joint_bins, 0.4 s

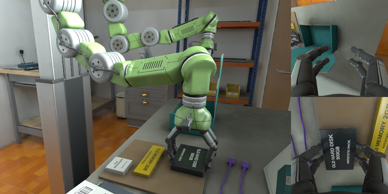R joints 12 25 28 49 45 -127 -147, 604 -310 876, 0 0 -100, -100 0 0, 79, tips 18 -49 147, 18 46 147, -18 46 147, -18 -49 146. L joints 12 8 85 20 86 -151 -29, 561 209 1047, 1 -37 -93, -2 93 -37, 55, tips 18 36 146, 18 -35 146, -18 -35 146, -18 35 146. Torso joints 741. Base. Camera 682 -833 1189, -37 89 -27, 92 38 1

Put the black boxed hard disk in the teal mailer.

118 107 181 127 171 68 217 129 128 128 128 128 128 128 128 128 128 128 128 128 128 128 128 128 128 128 128 112 128 128 128 128 128 128 128 128 128 128 128 128 128 128 128 128
